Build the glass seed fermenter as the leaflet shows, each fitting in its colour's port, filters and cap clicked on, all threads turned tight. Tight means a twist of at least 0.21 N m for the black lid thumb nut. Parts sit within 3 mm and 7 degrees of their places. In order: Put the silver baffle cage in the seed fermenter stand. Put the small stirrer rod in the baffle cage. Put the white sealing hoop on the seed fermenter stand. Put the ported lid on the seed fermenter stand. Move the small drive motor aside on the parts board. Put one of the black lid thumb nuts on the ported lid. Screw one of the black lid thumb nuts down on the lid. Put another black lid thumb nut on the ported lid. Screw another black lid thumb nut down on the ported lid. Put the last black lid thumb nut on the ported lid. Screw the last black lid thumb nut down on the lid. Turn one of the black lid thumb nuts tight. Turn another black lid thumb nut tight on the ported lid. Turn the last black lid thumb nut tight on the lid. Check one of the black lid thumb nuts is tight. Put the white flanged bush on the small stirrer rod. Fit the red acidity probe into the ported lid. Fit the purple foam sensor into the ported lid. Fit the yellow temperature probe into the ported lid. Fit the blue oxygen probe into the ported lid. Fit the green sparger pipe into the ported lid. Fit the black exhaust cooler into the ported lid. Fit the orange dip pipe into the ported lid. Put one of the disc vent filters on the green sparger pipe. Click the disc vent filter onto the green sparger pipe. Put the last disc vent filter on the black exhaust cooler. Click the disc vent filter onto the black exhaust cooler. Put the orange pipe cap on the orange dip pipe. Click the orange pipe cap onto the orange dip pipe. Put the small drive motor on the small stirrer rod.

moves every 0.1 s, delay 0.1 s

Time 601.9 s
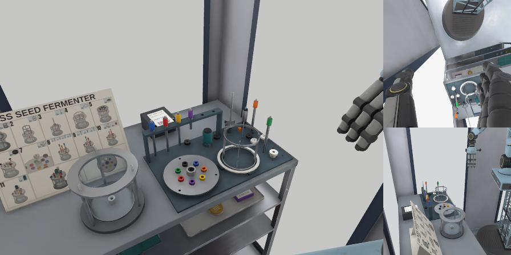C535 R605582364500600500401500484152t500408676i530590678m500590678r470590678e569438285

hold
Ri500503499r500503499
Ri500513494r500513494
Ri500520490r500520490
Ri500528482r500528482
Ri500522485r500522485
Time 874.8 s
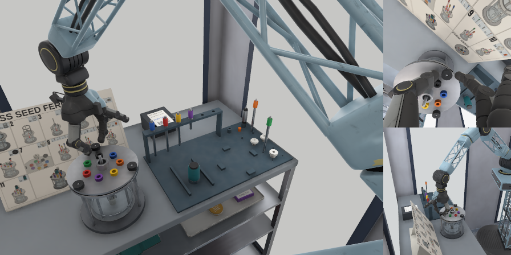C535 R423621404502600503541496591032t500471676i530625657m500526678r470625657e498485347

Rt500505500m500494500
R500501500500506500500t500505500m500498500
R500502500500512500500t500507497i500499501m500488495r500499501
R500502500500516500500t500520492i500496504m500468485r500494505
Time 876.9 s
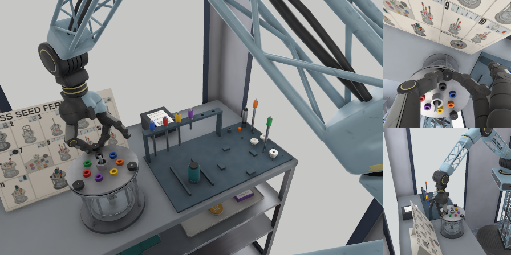C535 R423622404502600503571496570018t500479675i530600674m500520678r470595676e495486345

R501500500500509500500
R501500500500516500500
R501500500500520500500
R501500500500520500500
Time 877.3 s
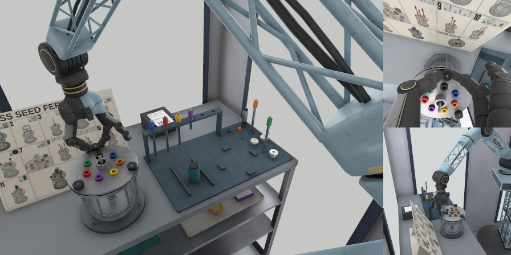C535 R423622404503600502582496557018t500479675i530596676m500520678r470594676e494486343

R501500500500514500500
hold
hold
R501500500500509500500
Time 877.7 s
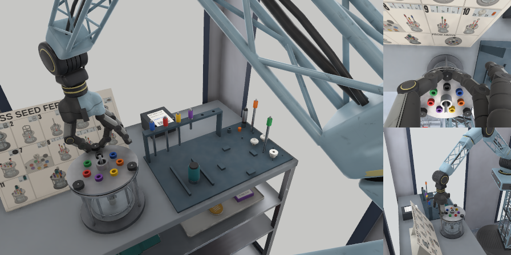C535 R423622404503600502588496547018t500479675i530596676m500520678r470594676e492486342

R501500500500516500500
R501500500500513500500
hold
hold
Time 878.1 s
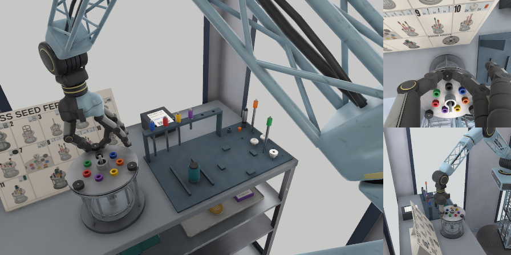C535 R423622404503600502594497534018t500479675i530596676m500520678r470594676e491486341

R501500500500508500500
R501500500500514500500
R501500500500512500500
hold
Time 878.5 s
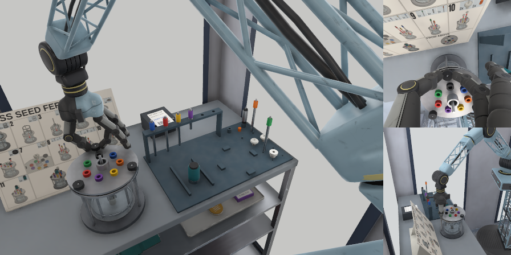C535 R423622404503600501597497524019t500479675i530596676m500520678r470594676e491486340

hold
Rt500525489i500499500m500459478
Rt500509497m500485495
Rt500499500i500501500m500500501
Ri500501500m500501500
R500501500
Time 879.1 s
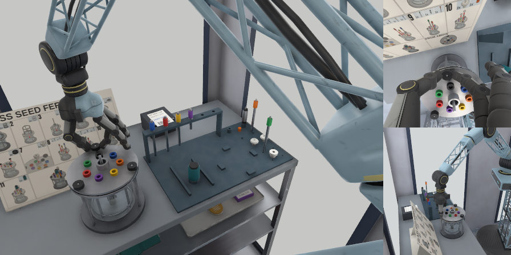C535 R423621404503600501597497522023t500476675i530596676m500522679r470594676e490486340

Rt500500499m500500499
Rt500498499m500502499
Rt500493500i500509495m500507499r500510495
Rt500491501i500517490m500508500r500517491
Rt500490501i500518489m500505500r500517491
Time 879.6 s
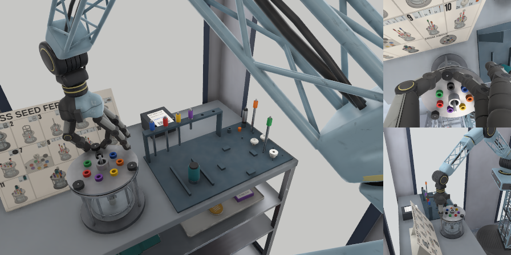C535 R423622404503600501598497522029t500474674i530599674m500526678r470599674e490486340

R500500500500499500500t500491501i500516489r500516489
R500499500500490500500t500492501i500514490m500499500r500514489
R500498500500478500500i500511492r500512491
R500497500500467500500t500502501
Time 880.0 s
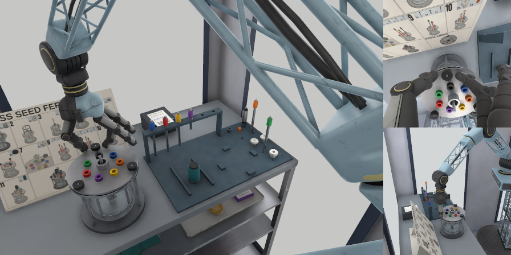C535 R423621404503600501595497530042t500464675i530620661m500529678r470618662e491486341

R501498499500461500500t500505500i500502498r500504497
R501498500500459500500
R500498500500462500500i500501499
R500498500500471500500t500502500e512500512
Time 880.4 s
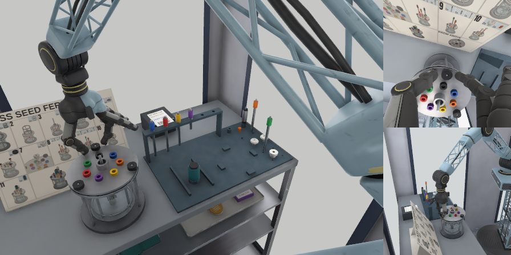C535 R423621404503600503566496575038t500467676i530624658m500529678r470625657e496485345

R500499500499480500500
R501500500499488500500
R501500501500492501500
R500500499500495501500
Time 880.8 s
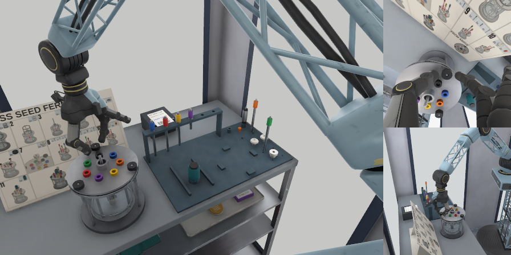C535 R423620404502600503545496589037t500469676i530624657m500529678r470625657e499485347

hold
hold
R500500500500500500500
hold
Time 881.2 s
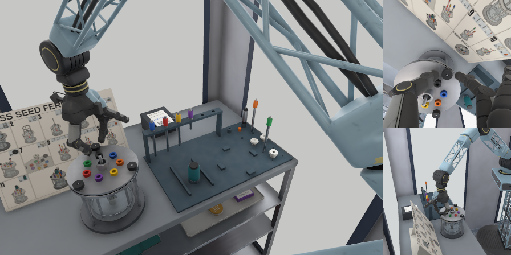C535 R423621404501600503540497591037t500469676i530624657m500529678r470625657e499485348

hold
R500501501t500503500m500497500
R500502501t500507500m500494500
Rt500510500m500491500
R501501500500501500500t500503499m500496499
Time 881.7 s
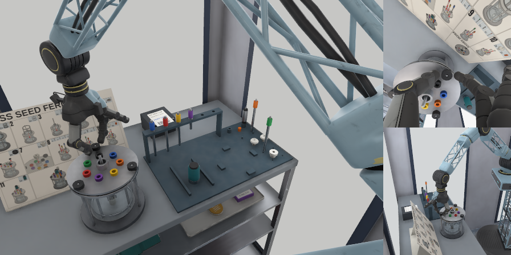C535 R423621404501600503540497591030t500472676i530624657m500525678r470625657e499485348

R501501500500506500500t500514495i500495504m500479492r500497502
R501502500500512500500t500525489i500493506m500463481r500494505
R500501500500515500500t500534483i500493506m500452471r500493506
R500500499500515500500i500492506m500454472r500492506
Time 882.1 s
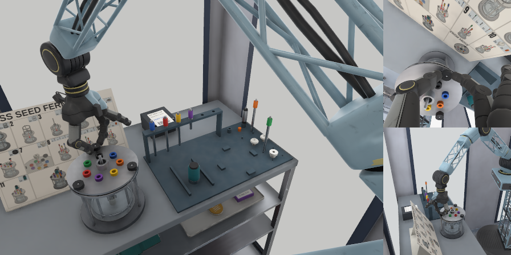C535 R423622404501600503552497585019t500477675i530619662m500519676r470620661e498485347

R500500500500510499500t500533483i500492506m500453472r500492506
Ri500492506r500492506
Ri500492505r500492505
R501500500i500492505r500492505
